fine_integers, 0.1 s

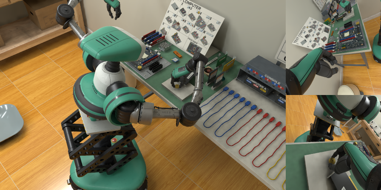R 456 -50 884, 0 0 -100, -90 45 1, 8, tips 15 30 124, 15 63 125, 6 44 66, -9 40 58, -21 41 53. L 294 571 1025, 1 0 -100, -73 68 0, 13, tips 15 -33 125, 24 -61 126, 7 -61 126, -10 -41 66, -21 -39 59. Base. Camera -123 -951 1964, 25 62 -74, 92 -38 -1
45563,-5001,88397,16531,-26699,-95,815,1499,3005,12406,1518,6279,12544,644,4362,6633,-939,4050,5841,-2094,4077,5302,29366,57079,102513,-12552,28711,11,1312,1538,-3262,12474,2402,-6086,12610,673,-6062,12554,-971,-4065,6601,-2135,-3947,5947,0,0,0

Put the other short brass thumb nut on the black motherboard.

45585,-4991,88661,16533,-26699,-96,0,1567,3917,12215,1630,5300,12270,644,4362,6333,-1039,4150,5641,-2095,4177,5102,29368,57081,102504,-12551,28710,7,1373,1542,-3225,12474,2400,-6080,12606,678,-5986,12555,-972,-4064,6612,-2094,-3951,5923,-1,11,1
